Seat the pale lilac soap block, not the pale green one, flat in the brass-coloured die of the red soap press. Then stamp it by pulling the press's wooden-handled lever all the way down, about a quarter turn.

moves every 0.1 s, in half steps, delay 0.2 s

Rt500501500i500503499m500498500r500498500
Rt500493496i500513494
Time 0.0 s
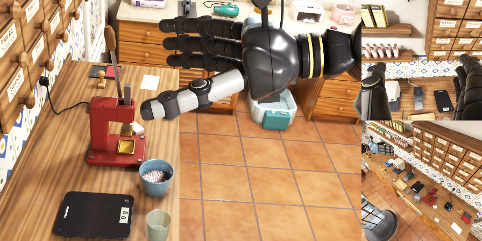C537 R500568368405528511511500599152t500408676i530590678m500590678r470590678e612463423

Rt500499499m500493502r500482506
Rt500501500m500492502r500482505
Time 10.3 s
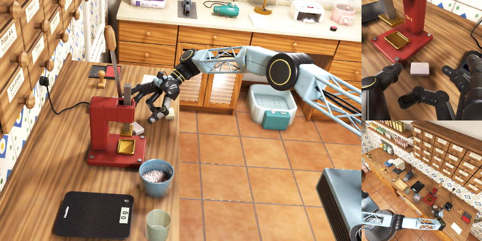C537 R483727555436557449436497577088t500445676i530603672m500557678r470475619e596646508

R486538490
R493528493
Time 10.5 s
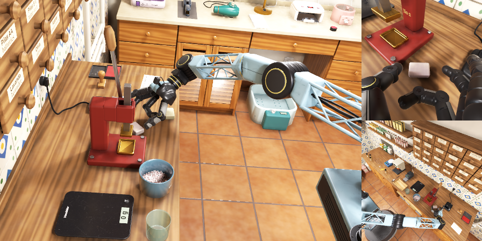C537 R480733554436558450437497577088t500445676i530603672m500557678r470475619e595651507

R493520497
R496510499
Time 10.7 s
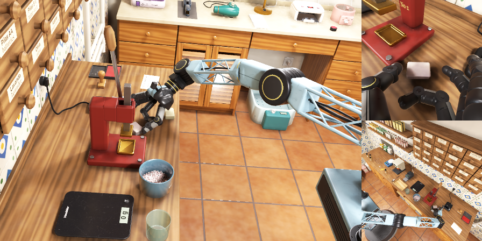C537 R479737553436558450437497577088t500445676i530603672m500557678r470475619e594655506

hold
hold
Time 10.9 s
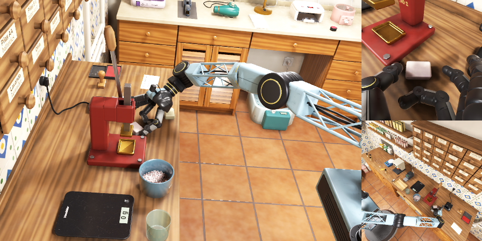C537 R478739552436558450437497578088t500445676i530603672m500557678r470475619e594658505

hold
hold
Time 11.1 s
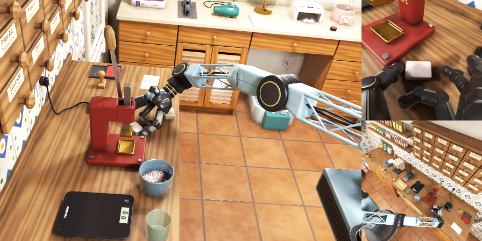C537 R478739552435558450437497578088t500445676i530603672m500557678r470475619e594657505

hold
Rt500510500m500484500
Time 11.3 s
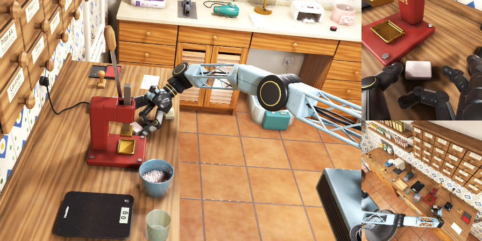C537 R478739552435558450437497578088t500445676i530603672m500557678r470475619e594657505

Rm500488502
Rm500489502
Rt500505500m500490502
